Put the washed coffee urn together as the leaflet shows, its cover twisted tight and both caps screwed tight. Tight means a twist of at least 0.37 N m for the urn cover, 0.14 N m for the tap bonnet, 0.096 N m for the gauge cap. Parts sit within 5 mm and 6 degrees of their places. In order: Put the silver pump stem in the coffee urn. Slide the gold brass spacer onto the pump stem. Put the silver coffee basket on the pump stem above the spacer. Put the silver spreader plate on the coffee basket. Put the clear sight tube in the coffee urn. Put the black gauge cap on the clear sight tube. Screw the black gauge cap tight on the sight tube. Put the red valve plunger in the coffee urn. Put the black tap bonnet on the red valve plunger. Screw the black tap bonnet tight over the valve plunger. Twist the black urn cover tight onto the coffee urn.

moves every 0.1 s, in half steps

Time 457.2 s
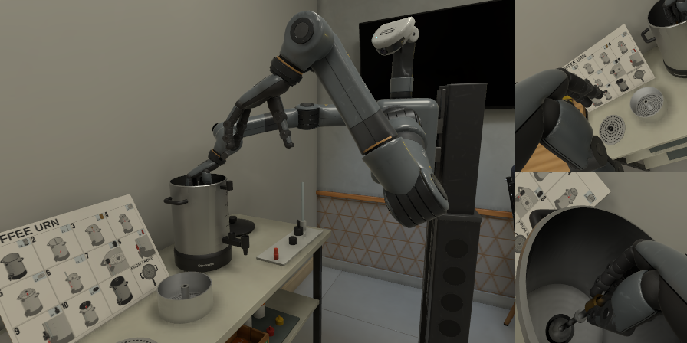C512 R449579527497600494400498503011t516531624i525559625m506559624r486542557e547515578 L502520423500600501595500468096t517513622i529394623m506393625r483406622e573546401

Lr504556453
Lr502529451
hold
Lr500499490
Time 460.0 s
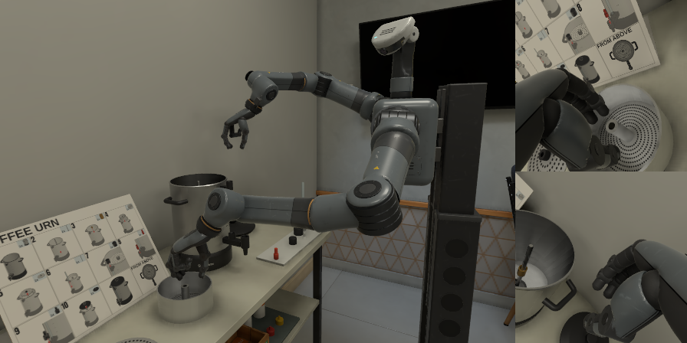C512 R482538557496600496404498528030t516523624i526570625m506570625r487540566e570484616 L454609455500600500600500491039t517481624i526425625m506425624r487460567e557553410

R594500592502524496500e584480565
R593500590502524496500
R592502589501524497500
R592504589501524497500
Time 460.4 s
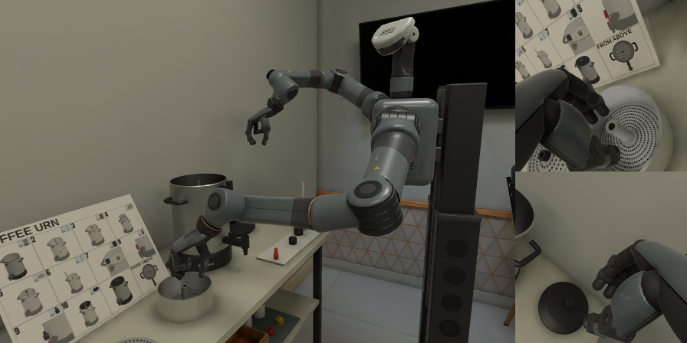C512 R503537576497600497410498544030t516523624i526570625m506570625r487540566e590482630 L453609455500600500600500491039t517481624i526425625m506425624r487460567e557553410

R593504590502524496500
R593502590502524496500
R593500588502524496500
R593498588502522496500
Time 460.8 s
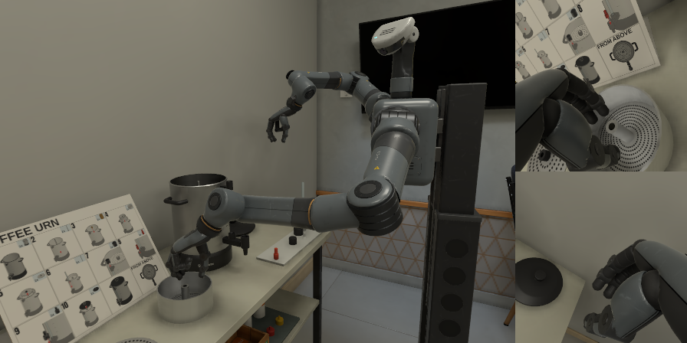C512 R523537596497600499420498560030t516523624i526570625m506570625r487540566e613485638 L453609455500600500600500491039t517481624i526425625m506425624r487460567e557553410

R592498589501520497500
R593496590501520497500
R595496589500520496500
R586494580500516496500
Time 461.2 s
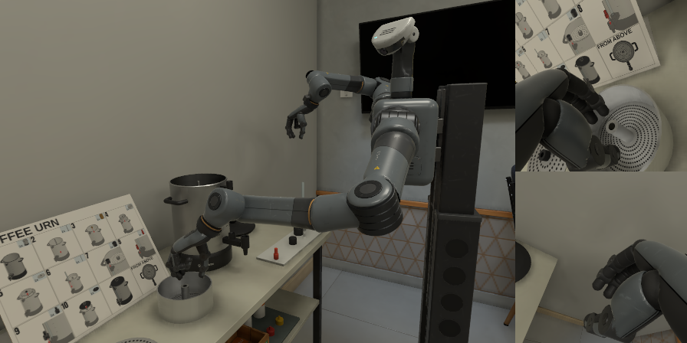C512 R543536615498600499429499571030t516523624i526570625m506570625r487540566e642492638 L454609455500600500600500491039t517481624i526425625m506425624r487460567e557553410

R574494569501512497500e596546472
R555496553502508499500e569540475
R532498532
R514500515501502497500
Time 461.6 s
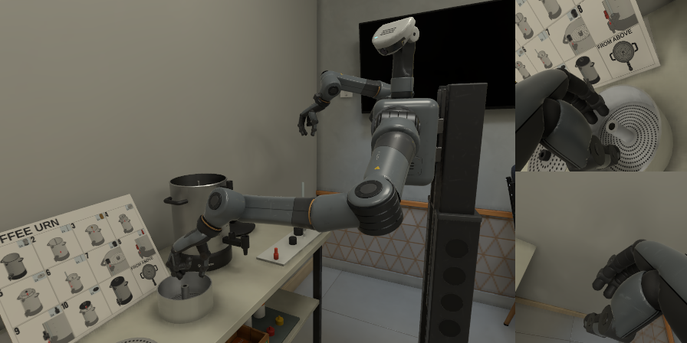C512 R556535626499600500434499575030t516523624i526570625m506570625r487540566e658500633 L454609455500600500600500491039t517481624i526425625m506425624r487460567e557553410

hold
R500500500
R500500500
hold
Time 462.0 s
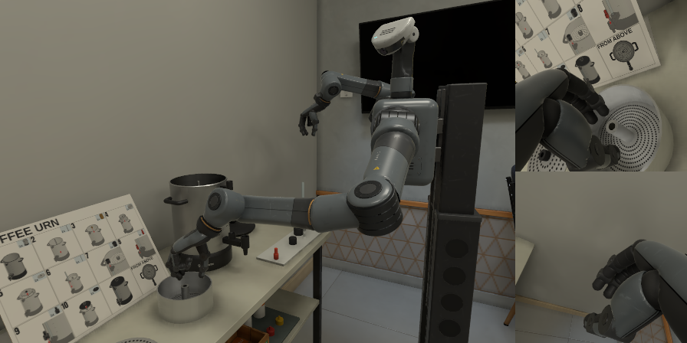C512 R556535627500600500434500575030t516523624i526570625m506570625r487540566e658500632 L454609455500600500600500491039t517481624i526425625m506425624r487460567e557553410

L497500502
L489502502
L483512504
L479526504
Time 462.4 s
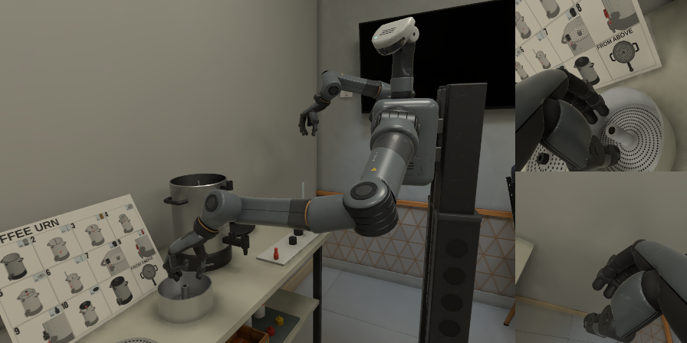C512 R556535627500600500434500575030t516523624i526570625m506570625r487540566e658500632 L451611456500600500600500491039t517481624i526425625m506425624r487460567e556554411

L483536504
L494540502
L498532501
L500520500
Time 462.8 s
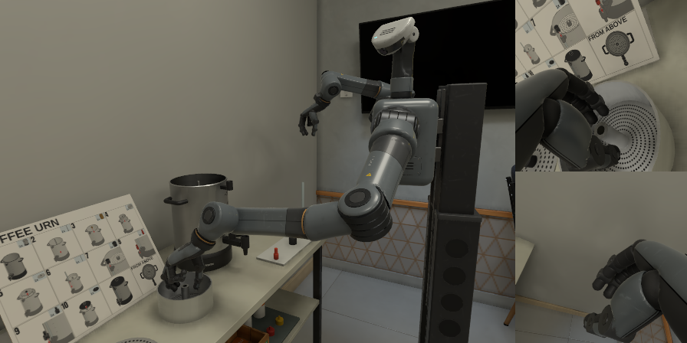C512 R556535627500600500434500575030t516523624i526570625m506570625r487540566e658500632 L449618456500600500600500491039t517481624i526425625m506425624r487460567e554558415

L500508500
hold
hold
L500500500t500495500i500505500m500505500
hold
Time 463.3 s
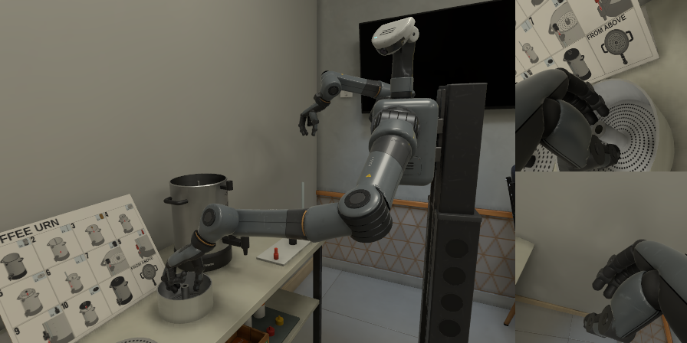C512 R556535627500600500434500575030t516523624i526570625m506570625r487540566e658500632 L449619456500600500600500491035t517479624i526428625m506427624r487460567e554558415

Li500505500m500505500
Lt500496500i500505500m500505500
Lt500496500i500505500m500505500
Li500505500m500505500
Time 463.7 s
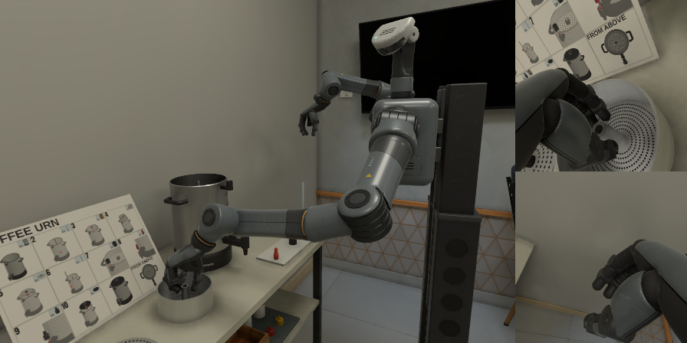C512 R556535627500600500434500575030t516523624i526570625m506570625r487540566e658500632 L449619456500600500600500491024t517474624i525434625m506434624r487460567e554558415

Lt500496500i500505500m500505500
Lt500496500i500505500m500505500
Lt500496500i500505500m500501500
Lt500496500i500505500m500499500
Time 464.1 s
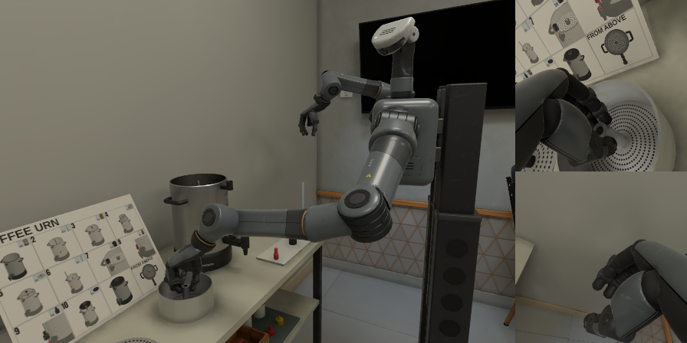C512 R556535627500600500434500575030t516523624i526570625m506570625r487540566e658500632 L449619456500600500600500491016t517470624i525439625m506437625r487460567e554558415

Lt499500500i499505500
Lt500497499i500502499m500502499
Lt501492497i500504498m500505498r500500498
Lt502486496i500505498m500507498r500500497
L500496500
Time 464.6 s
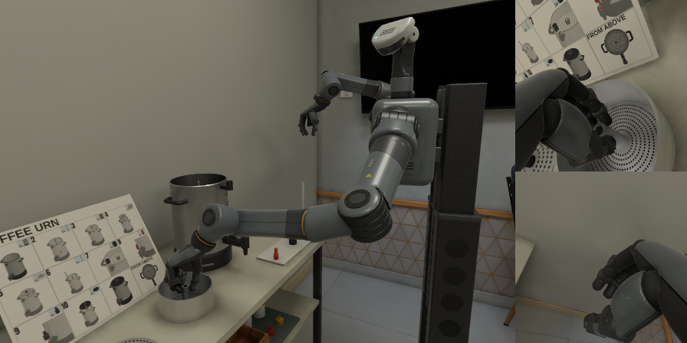C512 R556535627500600500434500575030t516523624i526570625m506570625r487540566e658500632 L449619456500600500600500491013t517469623i525440625m506438624r487460565e554558415

L500488500t501492498i500504499m500504499r500500497
L500472500r500500497
L500450500r500500497
L502422503i500505498r500500497e496462479
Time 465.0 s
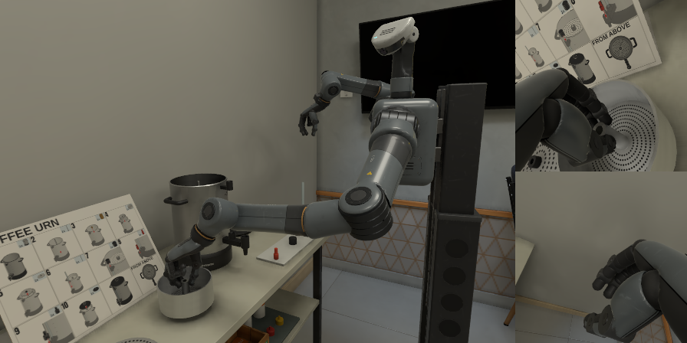C512 R556535627500600500434500575030t516523624i526570625m506570625r487540566e658500632 L449613456500600500600500491013t517468623i525440625m506438624r487460562e554556414

L505396511t501491498i500506498m500505498r500500497e492452477
L506378517t501489497m500506498
L508372523r500499498
L507374529500498500500t501488497i499507498m500507498r500499498
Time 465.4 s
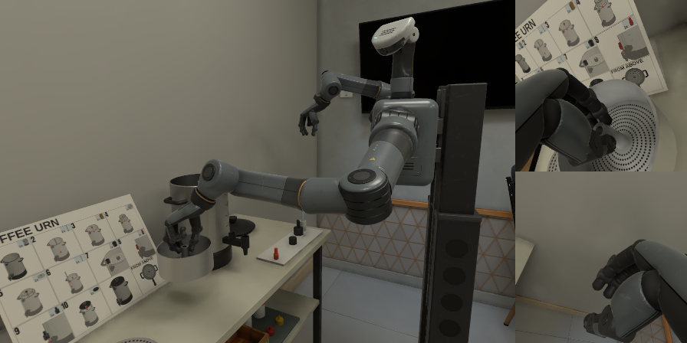C512 R556535627500600500434500575030t516523624i526570625m506570625r487540566e658500632 L450588460500600500600500491013t517468623i525440625m506439624r487460559e552545409

L505374535
L507376541499498498500r500499499
L507380548499496498500
L503382557500496500500
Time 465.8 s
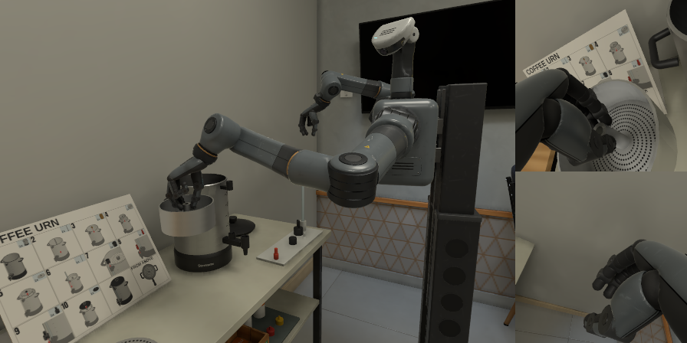C512 R556535627500600500434500575030t516523624i526570625m506570625r487540566e658500632 L452562469500600500600500493012t517468624i525441625m506439625r487458557e545538411

L502388567500496500500
L501398580
L499408591500498500500
L494428603500496500500
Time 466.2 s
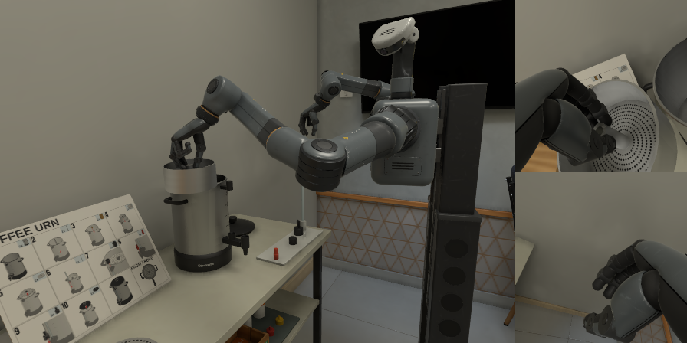C512 R556535627500600500434500575030t516523624i526570625m506570625r487540566e658500632 L452539486500600500600500496012t517468624i525441625m506439625r487458557e531532423

L493450616
L491482624e445484589
L489512625501500502500
L491534612
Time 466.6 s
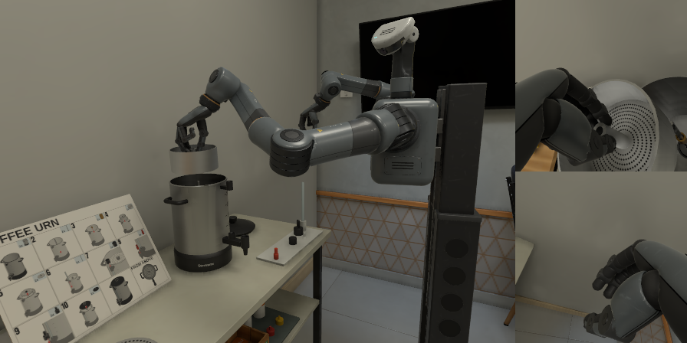C512 R556535627500600500434500575030t516523624i526570625m506570625r487540566e658500632 L450535512500600499600499497012t517468624i525441625m506439625r487458557e518529443

L492548592
L493544564
L495528534
L499514513
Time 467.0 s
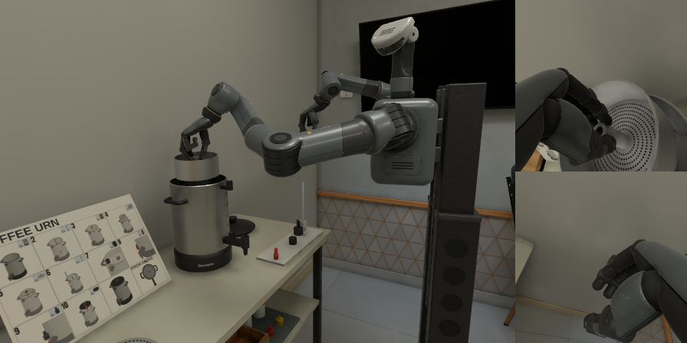C512 R556535627500600500434500575030t516523624i526570625m506570625r487540566e658500632 L449543527500600500600500497012t517468624i525441625m506439625r487458557e515532454

L502506503
hold
hold
hold
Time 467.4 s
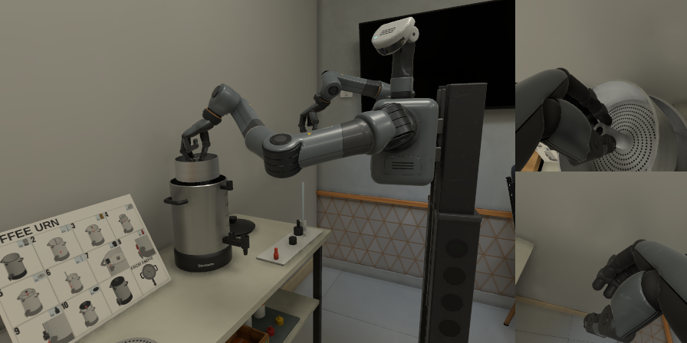C512 R556535627500600500434500575030t516523624i526570625m506570625r487540566e658500632 L449544528500600500600500497012t517468624i525441625m506439625r487458557e515532454

L501502494
L501506490
L501512490
L501516497
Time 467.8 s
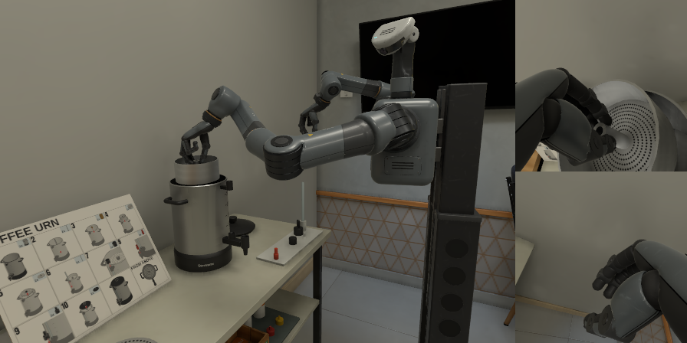C512 R556535627500600500434500575030t516523624i526570625m506570625r487540566e658500632 L449546526500600500600500497012t517468624i525441625m506439625r487458557e516533452

L500520500
L501522502
L503530501
L503542501m500507496r500499499
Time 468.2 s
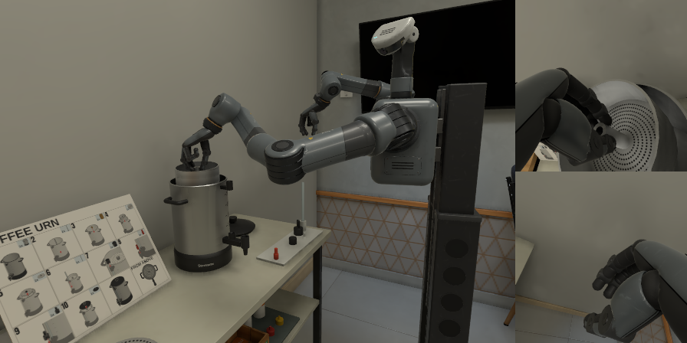C512 R556535627500600500434500575030t516523624i526570625m506570625r487540566e658500632 L449553526500600500600500497012t517468624i525441625m506439625r487458557e517536452

L500556500
L501562502e509522492
L501564502e509522492
L501556502e508520495
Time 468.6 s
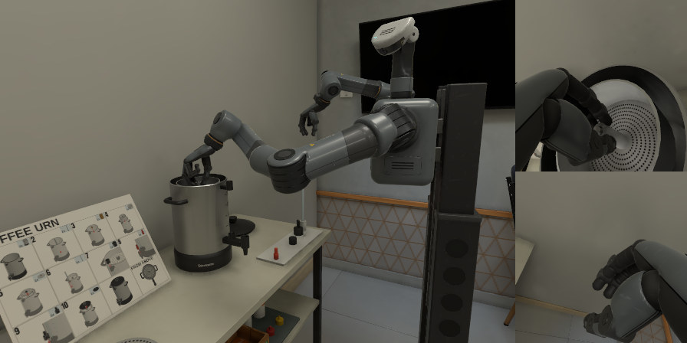C512 R556535627500600500434500575030t516523624i526570625m506570625r487540566e658500632 L449566527500600500600500497012t517469624i525441625m506439624r486457556e519541450

L503538501
L500518500
L500508500
hold
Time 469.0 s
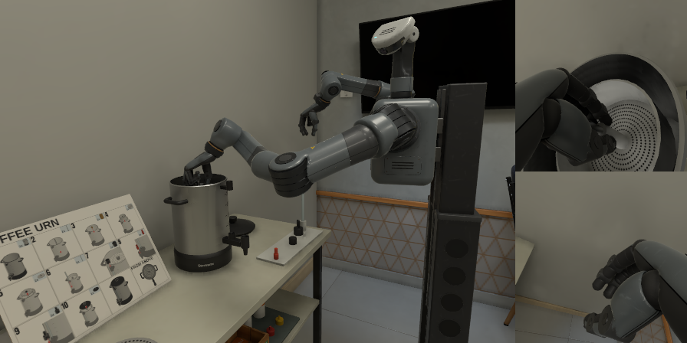C512 R556535627500600500434500575030t516523624i526570625m506570625r487540566e658500632 L449571527500600500600500497012t517469624i525441625m506439624r486457556e520544450

hold
hold
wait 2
L502496499
hold
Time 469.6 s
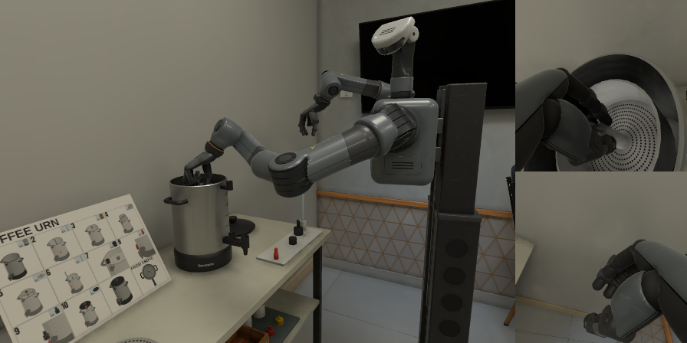C512 R556535627500600500434500575030t516523624i526570625m506570625r487540566e658500632 L449570527500600500600500497012t517469624i525441625m506439624r486457556e520543449

hold
hold
L500500500t501494498i500503499m500503499
Lt500499500i500501500m500501500
Lt500501500i500499500m500499500
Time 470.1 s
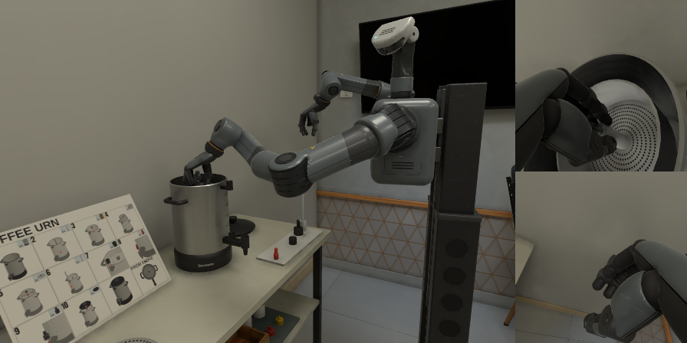C512 R556535627500600500434500575030t516523624i526570625m506570625r487540566e658500632 L449570527500600500600500497014t517470624i525440625m506439624r486457556e520544449

L500498500500502500500t500501500i500498500m500498500
Lt500502500i500497500m500498500
Lt500502500i500497500m500497500
L500492500t500508500i501490500m500492500r500501504
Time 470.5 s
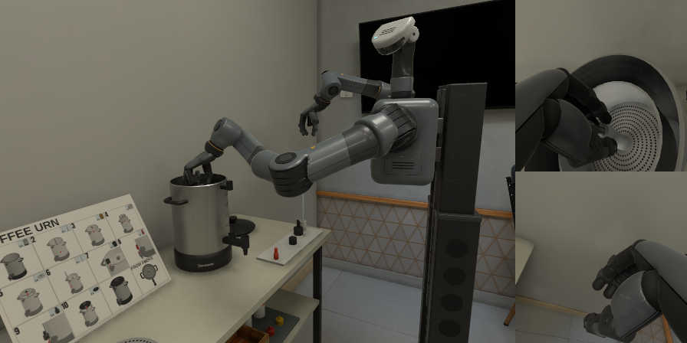C512 R556535627500600500434500575030t516523624i526570625m506570625r487540566e658500632 L449570527500600500600500496020t517472624i525437625m506436624r486457556e520543449

L500484500t500512500i501486500m500487500r500501505
L500470500t500509500r500500506
L502456499m500494500r500501506
L502442499
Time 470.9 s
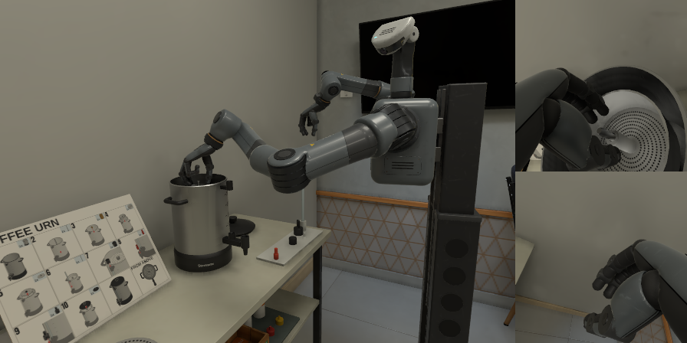C512 R556535627500600500434500575030t516523624i526570625m506570625r487540566e658500632 L449562527500600500600500496042t517482624i526424625m506424625r487459564e519541450

L499432491500498500500r500502504
L493432459500496500500r500501502
L487438423500494500500e505470456
L483466395500492500500e519482436
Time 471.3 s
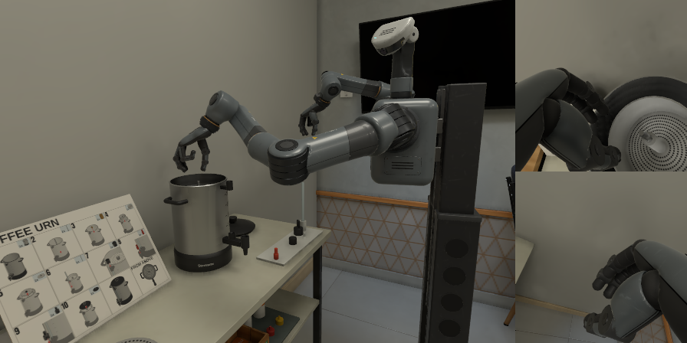C512 R556536627500600500434500575030t516523624i526570625m506570625r487540566e658500632 L447548516499600500600501500042t517483624i526424625m506424625r487460566e518535446

L482496381500490500500e529492427
L482524381499490498500
L482540386499488498500
L484552392500488500500
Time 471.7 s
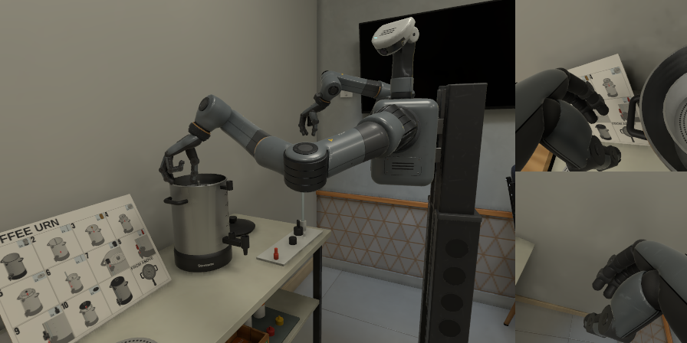C512 R556535627500600500434500575030t516523624i526570625m506570625r487540566e658500632 L443554490500600500600500508042t517483624i526424625m506424625r487460566e526535430

L485560394500486500500
L486566395500486500500
L486570400498486501500
L486574403498484501500e537506465
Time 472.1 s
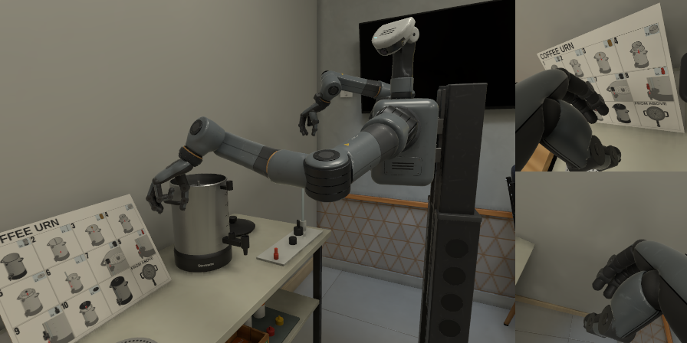C512 R556535627500600500434500575030t516523624i526570625m506570625r487540566e658500632 L440569467500600500598500519042t517483624i526424625m506424625r487460566e536538419

L485578405500484500500e534506471
L486578407500486500500
L488578406500486500500
L488580406500486500500
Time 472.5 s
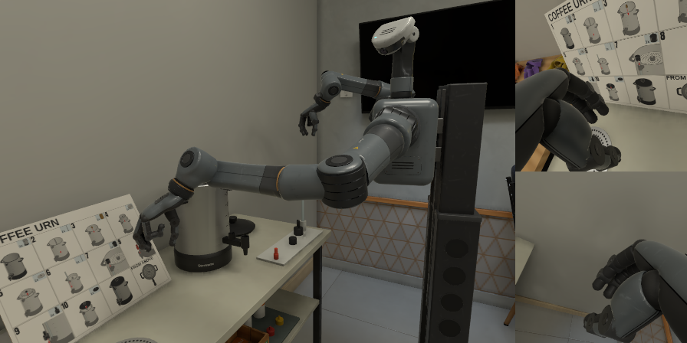C512 R556535627500600500434500575030t516523624i526570625m506570625r487540566e658500632 L437587446500600500596500530042t517482624i526424625m506424625r487460566e542540414

L488580406498486501500
L487580409498488501500
L487578409500488500500
L486578407501488502500
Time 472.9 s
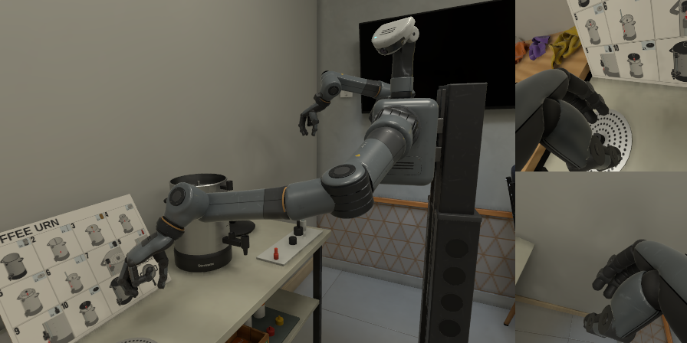C512 R556535627500600500434500575030t516523624i526570625m506570625r487540566e658500632 L434604425501600500592499539042t517482624i526424625m506424625r487460566e545545414

L487576409499490503500
L491566418498494501500
L491552434
L493532459
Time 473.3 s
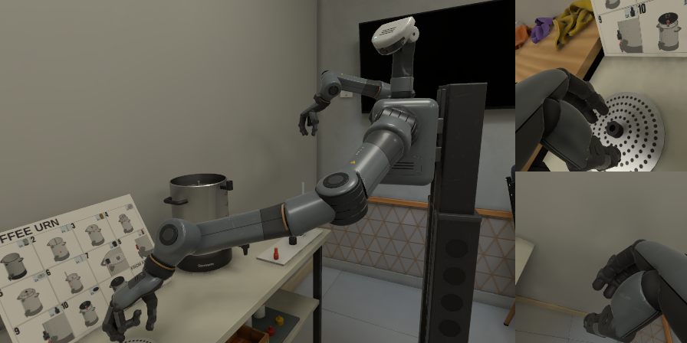C512 R556535627500600500434500575030t516523624i526570625m506570625r487540566e658500632 L432618409500600500591500542042t517482624i526424625m506424625r487460566e543550418

L496518479
L499506491
hold
hold
hold
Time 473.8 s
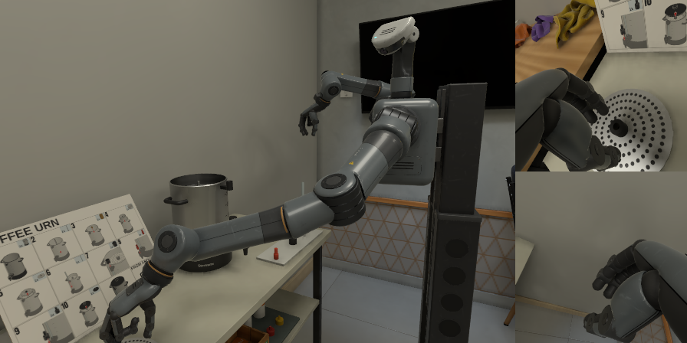C512 R556535627500600500434500575030t516523624i526570625m506570625r487540566e658500632 L431619407500600500591500542042t517482624i526424625m506424625r487460566e542551419

hold
hold
L498502501
hold
hold
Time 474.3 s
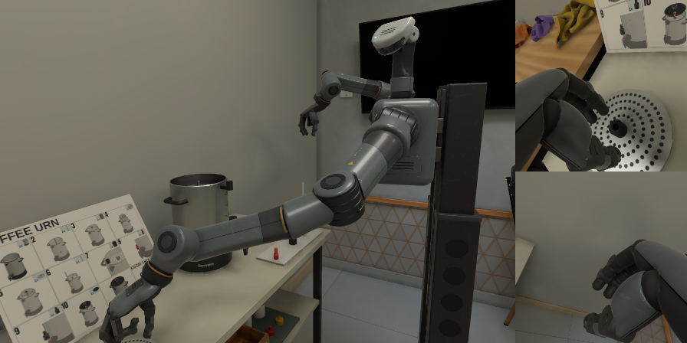C512 R556535627500600500434500575030t516523624i526570625m506570625r487540566e658500632 L431619407500600500591500542042t517482624i526424625m506424625r487460566e542551420

hold
L490504499
L479512497
L477532498
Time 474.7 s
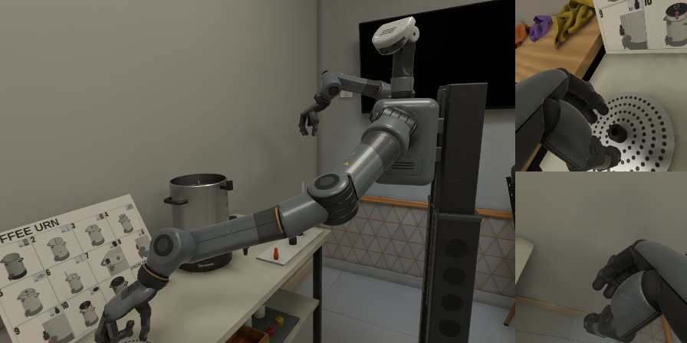C512 R557535627500600500434500575030t516523624i526570625m506570625r487540566e658500632 L428621407500600500591500542042t517482624i526424625m506424625r487460566e539552423

L483548496
L492542498
L497526499
hold
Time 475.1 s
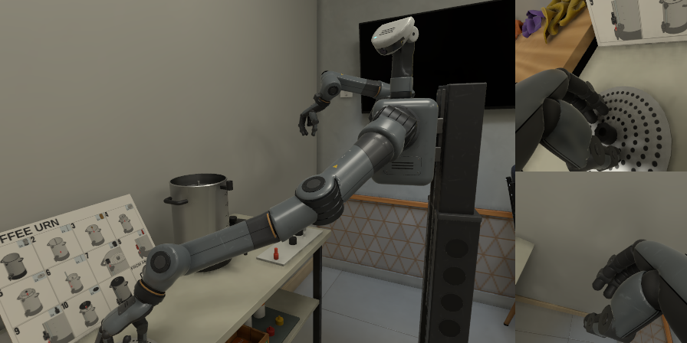C512 R556535627500600500434500575030t516523624i526570625m506570625r487540566e658500632 L427629407500600500591500542042t517482624i526424625m506424625r487460566e534554431

hold
hold
hold
Lt500496500i500503500m500503500
Lt500494500i499506500m500505500
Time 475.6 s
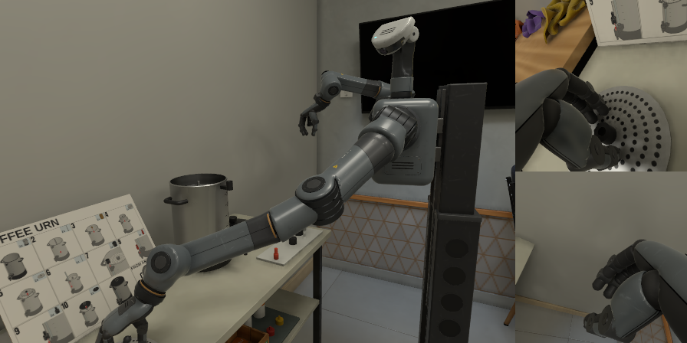C512 R556535627500600500434500575030t516523624i526570625m506570625r487540566e658500632 L427629407500600500591500542039t517481624i526425625m506425625r487460566e534555431

Lm500505500
Lt500495500i499506500m500505500
Lt500495500i499506500m500505500
Lt500495500i499506500m500505500
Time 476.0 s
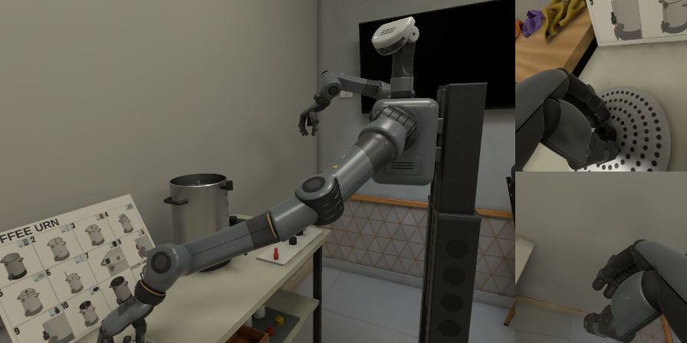C512 R556535627500600500434500575030t516523624i526570625m506570625r487540566e658500632 L427629407500600500591500542026t517475624i525433625m506432625r487460566e534555431

Lt500495500i499506500m500505500
Lt500495500i499506500m500505500
Lt500495500i499506500m500505500
Lt500500499i500501499m500505500
L500502500t500495499i500504499m500501500
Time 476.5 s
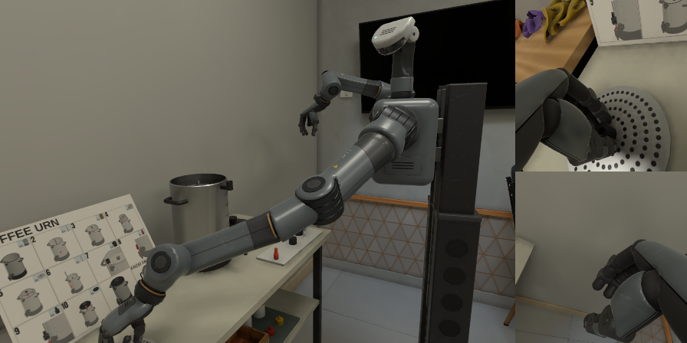C512 R556535627500600500434500575030t516523624i526570625m506570625r487540566e658500632 L427629407500600500591500542018t517472624i525438626m506437625r487460566e534555431

Lt501489497i500505498m500502498r500500499
Lt501485496i499507498m500503498r500500497
Lt501488497i500506498
L500498500r500500497
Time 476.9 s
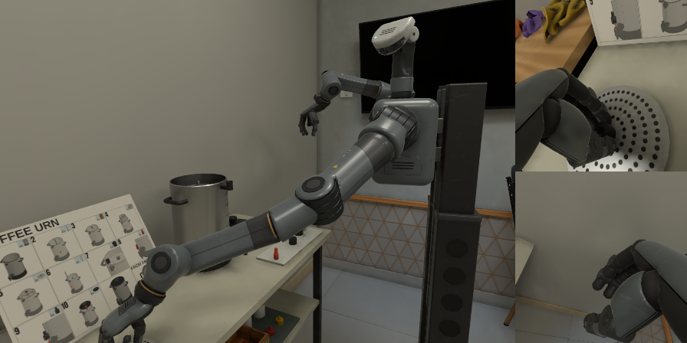C512 R556535627500600500434500575030t516523624i526570625m506570625r487540566e658500632 L427629407500600500591500542016t516470624i525438625m506437624r487460564e534555432

L500492500r500500497
L500482500
L502462503t502489497r500500497e515482467
L504440510
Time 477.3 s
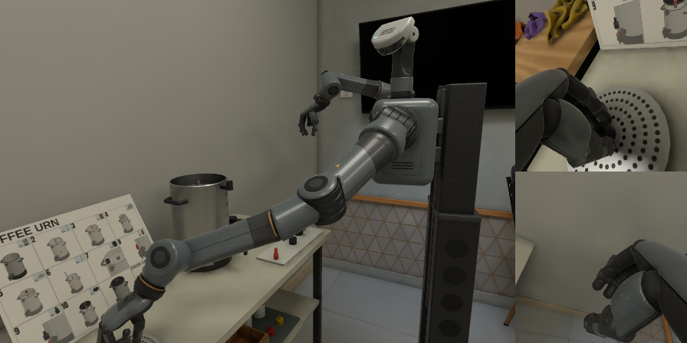C512 R556535627500600500434500575030t516523624i526570625m506570625r487540566e658500632 L427625407500600500591500542016t516470624i525438625m506437625r487460561e536553428

L509416525i499507498m500505498r500499497
L510398546t502488497
L515394564502504499500t502486496i499508497m500506497r500499498
L518396576502508499500r500499498
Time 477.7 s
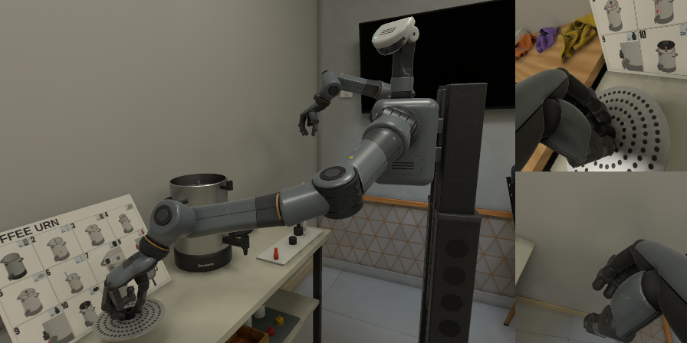C512 R556535627500600500434500575030t516523624i526570625m506570625r487540566e658500632 L429605416499600500591501541016t516470624i525438625m506437624r487459558e542546417

L518402584500512500500i499508498r500499499e509458473
L517406586500518500500t503486496r500499499
L517408591501524497500
L517410594501526497500
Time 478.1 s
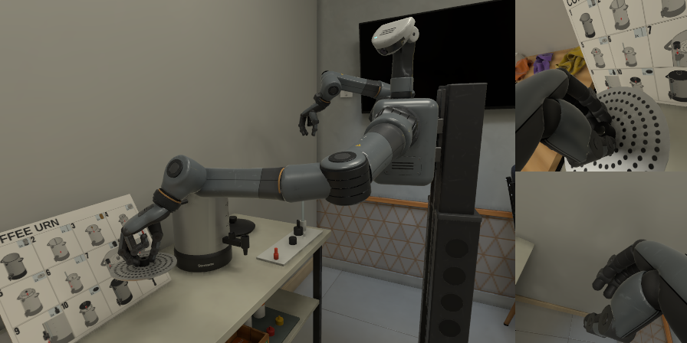C512 R556535627500600500434500575030t516523624i526570625m506570625r487540566e658500632 L433584435499600499596501529016t517470624i525438625m506437624r486458556e543537413

L517412598502526499500
L516414599502528499500
L515418602502528499500
L516422604502528499500
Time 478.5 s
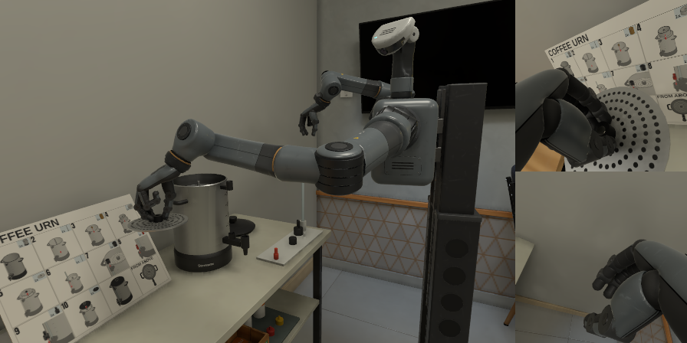C512 R556535627500600500434500575030t516523624i526570625m506570625r487540566e658500632 L436565456500600500600500509016t517470624i525438625m506437624r486458556e540533414

L517428605500528500500
L518432610500528500500
L518440614502528499500e459488540
L519448616502526499500
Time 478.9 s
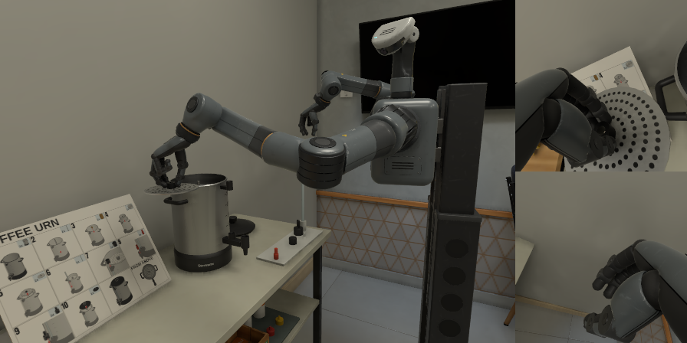C512 R556535627500600500434500575030t516523624i526570625m506570625r487540566e658500632 L440550480500600500599500487016t517470624i525438625m506437624r486458556e532531422

L521464619500522500500
L521478622500520500500
L522498624500514500500
L522518621500508500500
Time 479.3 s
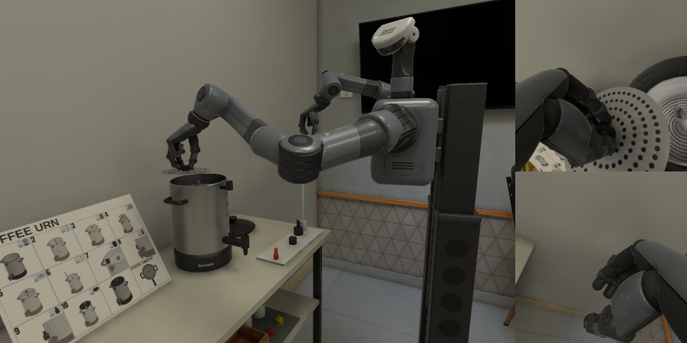C512 R556535627500600500434500575030t516523624i526570625m506570625r487540566e658500632 L445546507500600500596500473016t517470624i525438625m506437624r486458556e522532435

L522534605
L518540581
L512534549503500501500
L506520525
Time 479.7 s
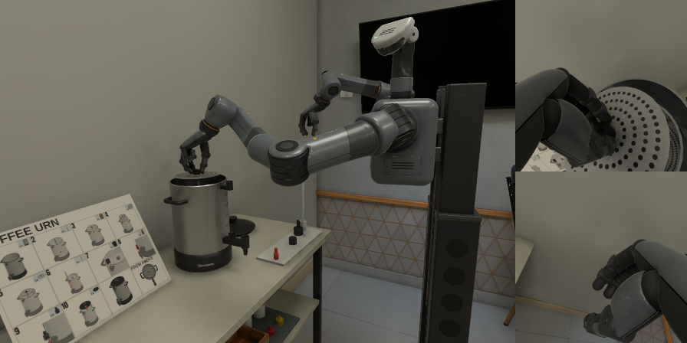C512 R556535627500600500434500575030t516523624i526570625m506570625r487540566e658500632 L449553526500600500596500472016t517470624i525438625m506437624r486458556e519536446

L503508508
hold
hold
L503504501
